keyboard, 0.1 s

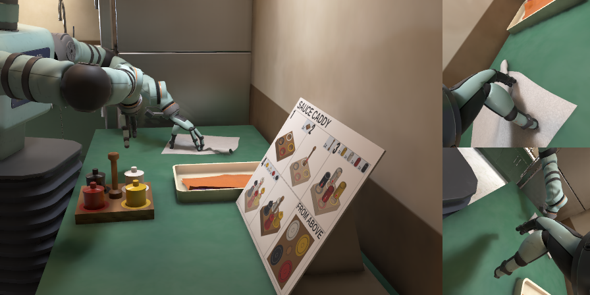R -249 371 1275, 0 100 1, -6 -1 100, 81, tips 13 -10 103, 18 87 105, 3 89 105. L -113 472 1536, 3 100 0, -96 3 28, 81, tips 14 9 103, 18 -89 104, 3 -90 105. Base. Camera 483, 0 29 96, 100 -1 0

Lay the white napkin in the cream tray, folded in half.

R> r1 s2 L> r1 thumb -1 -1 0
